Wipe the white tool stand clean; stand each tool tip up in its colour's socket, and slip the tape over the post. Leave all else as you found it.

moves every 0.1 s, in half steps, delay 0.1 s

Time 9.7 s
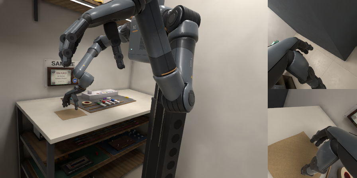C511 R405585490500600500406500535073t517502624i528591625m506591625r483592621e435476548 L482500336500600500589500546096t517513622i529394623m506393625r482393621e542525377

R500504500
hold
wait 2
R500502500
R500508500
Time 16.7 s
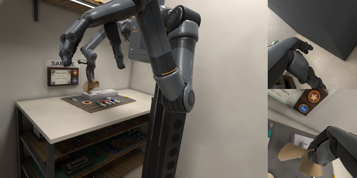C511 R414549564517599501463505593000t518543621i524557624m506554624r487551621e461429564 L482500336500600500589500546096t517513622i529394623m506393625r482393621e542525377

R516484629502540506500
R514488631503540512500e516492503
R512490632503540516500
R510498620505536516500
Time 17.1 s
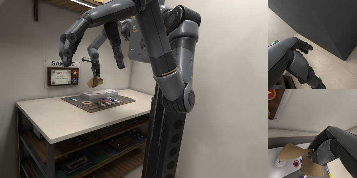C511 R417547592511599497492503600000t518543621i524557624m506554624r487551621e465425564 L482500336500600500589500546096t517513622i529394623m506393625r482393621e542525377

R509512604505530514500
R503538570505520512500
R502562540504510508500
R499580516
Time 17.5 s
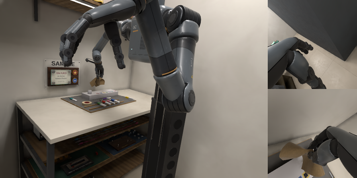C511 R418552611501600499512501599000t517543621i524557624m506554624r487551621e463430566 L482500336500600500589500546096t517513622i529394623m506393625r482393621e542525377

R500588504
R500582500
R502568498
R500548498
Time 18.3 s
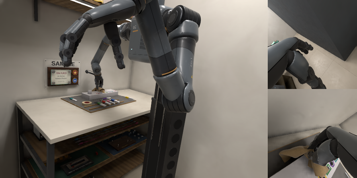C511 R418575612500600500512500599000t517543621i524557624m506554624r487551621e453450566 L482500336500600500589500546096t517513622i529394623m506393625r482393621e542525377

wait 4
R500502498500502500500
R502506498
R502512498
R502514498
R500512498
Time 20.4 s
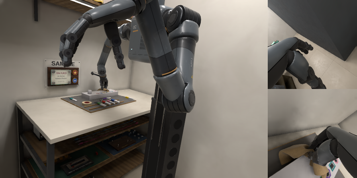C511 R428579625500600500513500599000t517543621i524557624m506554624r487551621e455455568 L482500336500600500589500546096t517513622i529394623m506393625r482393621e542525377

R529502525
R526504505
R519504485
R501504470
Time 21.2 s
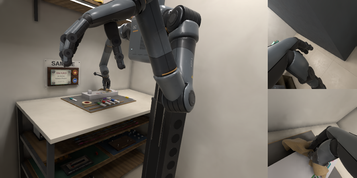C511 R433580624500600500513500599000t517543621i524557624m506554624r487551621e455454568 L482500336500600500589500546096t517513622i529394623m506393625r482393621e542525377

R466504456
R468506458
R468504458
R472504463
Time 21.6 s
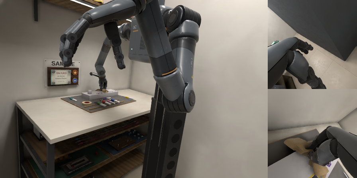C511 R426580615500600500513500599000t517543621i524557624m506554624r487551621e454453567 L482500335500600500589500546096t517513622i529394623m506393625r482393621e542525377

R477504473
R487504485
hold
hold
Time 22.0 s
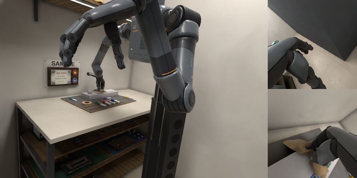C511 R422580610500600500513500599000t517543621i524557624m506554624r487551621e453452566 L482500335500600500589500546096t517513622i529394623m506393625r482393621e542525377

hold
hold
R496496496
R498484496
R498462498
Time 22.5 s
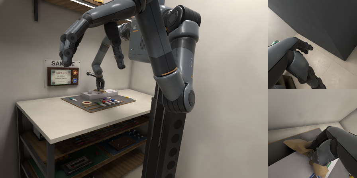C511 R422579609500600500513500599000t517543621i524557624m506554624r487551621e453452566 L482500336500600500589500546096t517513622i529394623m506393625r482393621e542525377

R500438500
R500416500
R500404496
R499410480498496496500
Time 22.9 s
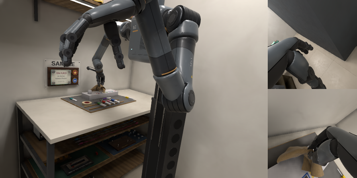C511 R422564609500600500513500599000t517543621i524557624m506554624r487551621e456441567 L482500336500600500589500546096t517513622i529394623m506393625r482393621e542525377

R498428458498488492500
R496456428497480488500
R491482402497472486500
R486498385497466486500
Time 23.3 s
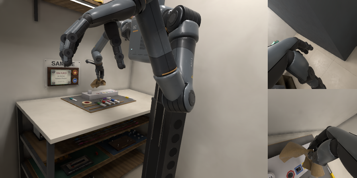C511 R422551598506600499502501600000t517543621i524557624m506554624r487551621e463428565 L482500336500600500589500546096t517513622i529394623m506393625r482393621e542525377

R482504379497462486500
R480508377498462490500
R478510379496462494500
R474510379496462498500
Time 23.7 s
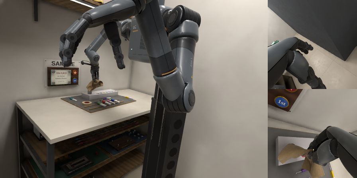C511 R418552572515599501475503597000t517543621i524557624m506554624r487551621e462428564 L482500336500600500589500546096t517513622i529394623m506393625r482393621e542525377

R474510381496462500500
R474510379496462502500
R472508377496460504500
R472508375494458506500
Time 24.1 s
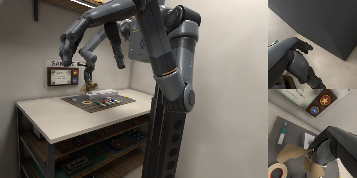C511 R413554546514599502448505585000t517543621i524557624m506554624r487551621e457434564 L482500336500600500589500546096t517513622i529394623m506393625r482393621e542525377

R474508375494458506500
R476510375494456508500
R476512375494456508500e455554480
R476514377494458510500
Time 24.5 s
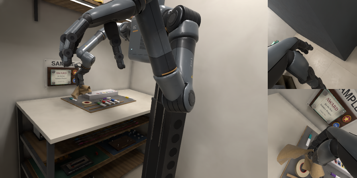C511 R407555519508600502423505564000t517543621i524557624m506554624r487551621e449445563 L482500336500600500589500546096t517513622i529394623m506393625r482393621e542525377

R478518381494460510500
R485534401494466508500
R488548422496474506500
R494568454498484504500
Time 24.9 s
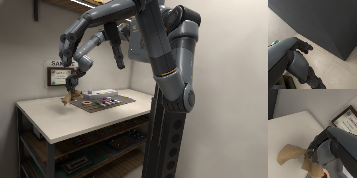C511 R403561495501600500408501540000t517543621i524557624m506554624r487551621e440458557 L482500335500600500589500546096t517513622i529394623m506393625r482393621e542525377

R497582480498492502500
R500584496
R502580502
R500568502
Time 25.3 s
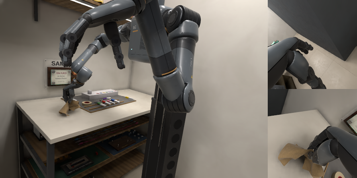C511 R402578490500600499406500535000t517543621i524557624m506554624r487551621e436471551 L482500336500600500589500546096t517513622i529394623m506393625r482393621e542525377

R500552502
R500534502
R502520502
R502510500
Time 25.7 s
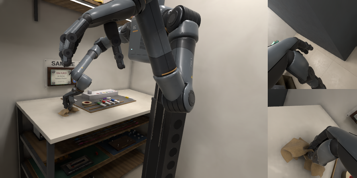C511 R402588491500600499406500535000t517543621i524557624m506554624r487551621e436479548 L482500336500600500589500546096t517513622i529394623m506393625r482393621e542525377

hold
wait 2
Rt501510496i499492497m500498499r500502500
Rt500496500i500503499m500508500r499511501
Rt500481502i501515500m500516501r499517501
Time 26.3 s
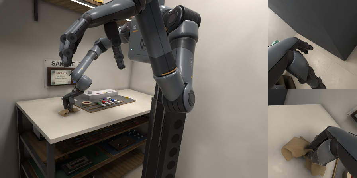C511 R402589491500600499406500535000t517543621i524557624m506554624r487552621e436480548 L482500336500600500589500546096t517513622i529394623m506393625r482393621e542525377

Rt500475503i502518501m500519501r498519500
Ri501515501m500514501r499511499
Rr499509499
Rm500503500
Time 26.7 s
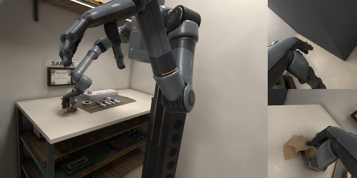C511 R402589491500600499406500535036t517521624i526574625m506573625r485571621e436480548 L482500336500600500589500546096t517513622i529394623m506393625r482393621e542525377

hold
hold
hold
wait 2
R500488500t500496500i500504500m500504500r500504500
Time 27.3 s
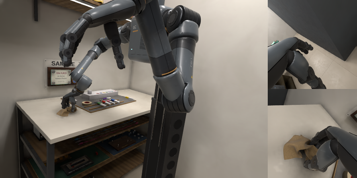C511 R402589491500600499406500535042t517518624i526576625m506576625r485576621e436480548 L482500336500600500589500546096t517513622i529394623m506393625r482393621e542525377

R500476500t500490500i501510500m500510500r499509500
R500456500r499509500
R502438500
R500424500
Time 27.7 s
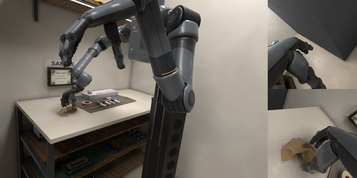C511 R402582491500600499406500535059t517509624i527585625m506585625r484585621e436476549 L482500336500600500589500546096t517513622i529394623m506393625r482393621e542525377

R500424498
R500440498
R500462500
R500482500
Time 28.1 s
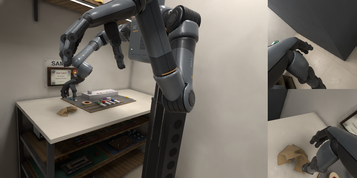C511 R402568491500600499406500535061t517508624i527586625m506586625r484586621e437466553 L482500336500600500589500546096t517513622i529394623m506393625r482393621e542525377

hold
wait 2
Rt500497500i500503501m500502500r500499500
Rt500491500i501509501m500507501r501484496
Rt500485499i502516499m500514500r503462479
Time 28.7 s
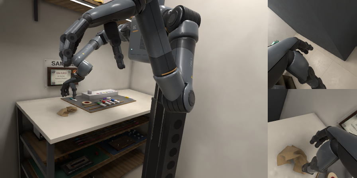C511 R402566491500600499406500535063t517507624i527587625m506586625r484586621e437465554 L482500336500600500589500546096t517513622i529394623m506393625r482393621e542525377

Rt500483498i501515498m500517500r503460460
Ri501508499m500514499r501474458
Ri500504499r500491472
Rr500498488
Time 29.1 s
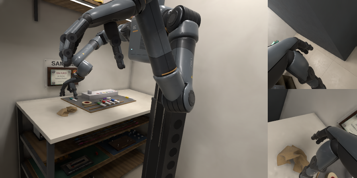C511 R402566491500600499406500535096t517489622i529604624m506604625r487542582e437465554 L482500336500600500589500546096t517513622i529394623m506393625r482393621e542525377

Rr500499494
Rr500500495
hold
hold
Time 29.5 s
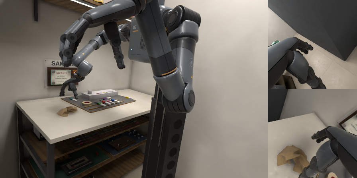C511 R402566491500600499406500535096t517488622i529606623m506607625r487540568e437465554 L482500336500600500589500546096t517513622i529394623m506393625r482393621e542525377

hold
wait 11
R501500516500500494500
R504502538497502484500t500508502i500498501m500497500
R507504570495506470500t500514502i499492501m500492500
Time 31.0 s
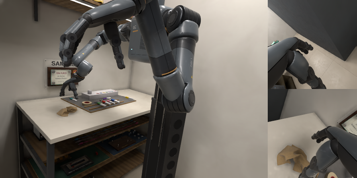C511 R402566492502600499406502535096t517488622i529606623m506607625r487540567e438464554 L482500336500600500589500546096t517513622i529394623m506393625r482393621e542525377

R511506598492508460500t500516501i499489501m500488500
R514504615488512457500t500511500i499488500m500488500
R516504621484514457500t500509500i499489500m500488500
R520506621480516461500t500512500i499488500m500488500
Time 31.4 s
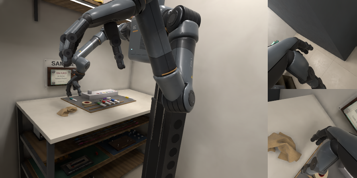C511 R405568510527596493413528540074t517504624i528594625m506595625r487540567e445452561 L482500336500600500589500546096t517513622i529394623m506393625r482393621e542525377

R524508621480516469500t500515500i499488500m500488500
R528512619483514481500t500512500i499489500m500488500
R534516618486512495500t500509500i499488500m500488500
R540516614490512508500t500509500i499488500m500488500
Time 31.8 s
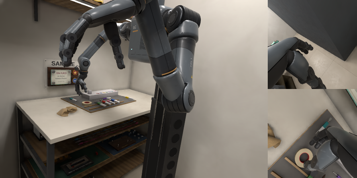C511 R411569535547585476426552543044t517519624i526579625m506580625r487540567e452444565 L482500336500600500589500546096t517513622i529394623m506393625r482393621e542525377

R543512604497510516500t500509500i499487500m500488500
R533506570503506514500t500510500i499488500m500488500
R520500537504504510500t500502499i500498499m500499499
R511500517502502508500t501509497i500495498m500496498r500501498
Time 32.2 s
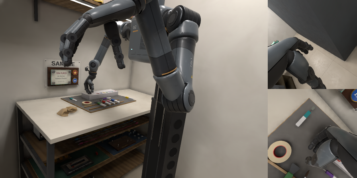C511 R418572556538588471426548547018t517529624i525563625m506564625r487540567e458439566 L482500336500600500589500546096t517513622i529394623m506393625r482393621e542525377

R511500515502502506500t500504500i500497500m500495500r500501500
R513500517502502506500t500504499i500497500m500497500
R513500517502502506500t501509497i500495498m500496498r500500498
R513500517504502506500t500498500i500501500m500501500r500499501
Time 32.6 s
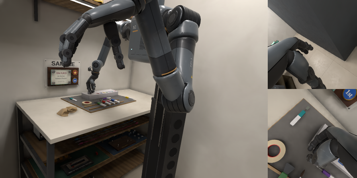C511 R420572560533590472424543549008t517535623i525559624m506560624r487541566e459437566 L482500336500600500589500546096t517513622i529394623m506393625r482393621e542525377

R511498519504502508500t500503500i500499500m500498500r500499500
R511498521504502508500t500508498i500496499m500495499r500500498
R513500519504502506500t499497501i500501501m500500501r500500501e508496504
R528494537509502514500t500498501i500501501m500501501r500500501e514490505
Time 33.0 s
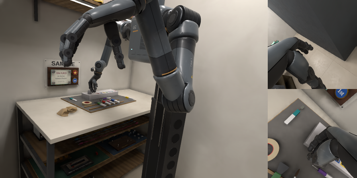C511 R423572565528593475423537552000t518541622i524557623m506557623r487540565e460436566 L482500336500600500589500546096t517513622i529394623m506393625r482393621e542525377

R549484562517504525500t499493502i500503501r500500502e530482507
R560476575524506531500
R566476577528506531500
R559486565525504523500
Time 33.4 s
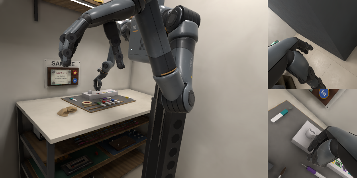C511 R430569576512598485420519557006t517536623i525559624m506558624r487540567e464433567 L482500336500600500589500546096t517513622i529394623m506393625r482393621e542525376

R536506540517502515500
R517520523510502508500
R506522510
R502516502
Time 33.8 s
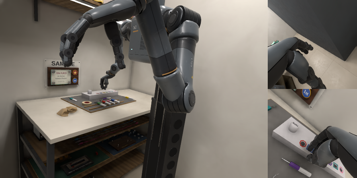C511 R439569587499600498420500560007t516535623i525559624m506558624r487540567e463435568 L482500336500600500589500546096t517513622i529394623m506393625r482393621e542525376

R500508500500500502500
hold
hold
hold
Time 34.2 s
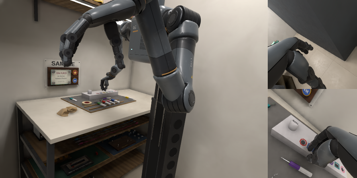C511 R439572587498600499420499560007t516535623i525559624m506558624r487540567e462438568 L482500336500600500589500546096t517513622i529394623m506393625r482393621e542525376

R512508503
R526516507
R541528512500500498500
R547540514498502498500
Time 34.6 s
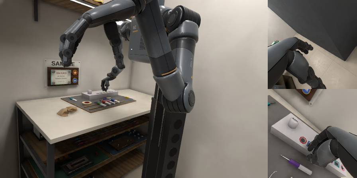C511 R441573588498600499420499560007t516535623i525559624m506558624r487540567e461439568 L482500336500600500589500546096t517513622i529394623m506393625r482393621e542525376

R535544510
R518542505
R506534502
R502524500
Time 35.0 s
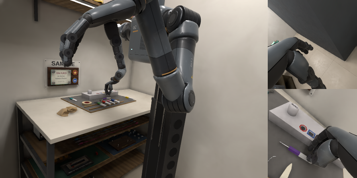C511 R449582590499600498420501561007t516535623i525559624m506558624r487540567e458449569 L482500336500600500589500546096t517513622i529394623m506393625r482393621e542525376

R500512500
hold
hold
hold
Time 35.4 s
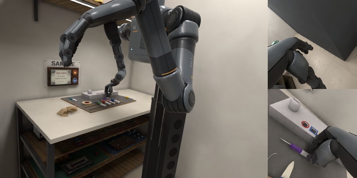C511 R449586590499600498421501561007t516535623i525559624m506558624r487540567e457453569 L482500336500600500589500546096t517513622i529394623m506393625r482393621e542525376

hold
R500504500
R500508500
R500508500
R500508500
R500508500
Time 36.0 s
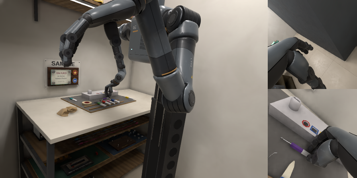C511 R449587590499600498420501561007t516535623i525559624m506558624r487540567e456454568 L482500336500600500589500546096t517513622i529394623m506393625r482393621e542525376

R500508500
R500508500
R500508500
R500508500
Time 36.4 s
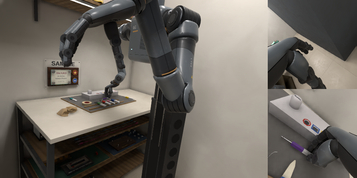C511 R449589590499600498420500561007t516535623i525559624m506558624r487540567e456456568 L482500336500600500589500546096t517513622i529394623m506393625r482393621e542525376

R500500500t501501500
R500498500t501505499i500498500m500499500r500500499
Rt501506498i500497499m500498499r500500497
Rm500497499
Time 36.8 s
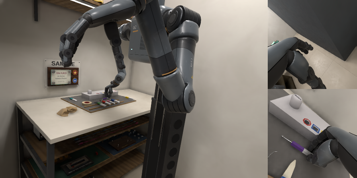C511 R449589590499600498420500561007t517535623i525559624m506559624r487540566e456456568 L482500336500600500589500546096t517513622i529394623m506393625r482393621e542525376

Rr500500497
Rr500500497
Rt500505499r500500497
R500502500
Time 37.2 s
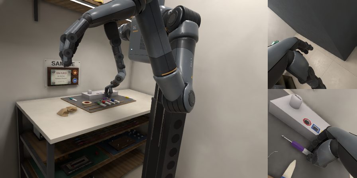C511 R449589590499600498420500561005t517536623i525558624m506558624r487540562e456456568 L482500336500600500589500546096t517513622i529394623m506393625r482393621e542525376

Rr500501498
R500502500
Rr500501499
R506504506500496500500r500501499
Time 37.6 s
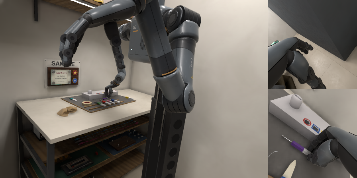C511 R449589590499600498420500561005t517536623i525558624m506558624r487541560e456456568 L482500336500600500589500546096t517513622i529394623m506393625r482393621e542525376

R513502513500490500500
R523502525500486500500t500504499
R530504531500482500500
R534502532500480498500
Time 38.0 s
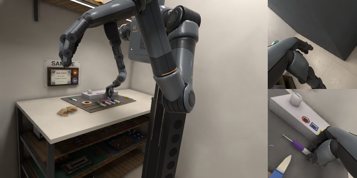C511 R452589594499600498416500554005t517537623i525558624m506558624r487542559e456458569 L482500335500600500589500546096t517513622i529394623m506393625r482393621e542525376

R534502534500480498500t500503499
R534504534500478500500
R534502534500478500500
R534502534500480500500
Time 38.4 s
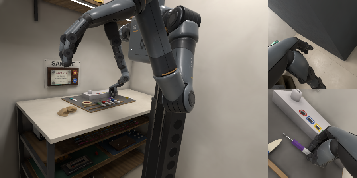C511 R458589600499600498409500540005t517537623i525559624m506558624r487542559e457462569 L482500335500600500589500546096t517513622i529394623m506393625r482393621e542525376

R532502534500480500500
R532502534500480498500
R534504534502480498500
R532502532502480500500t499504499r500500499
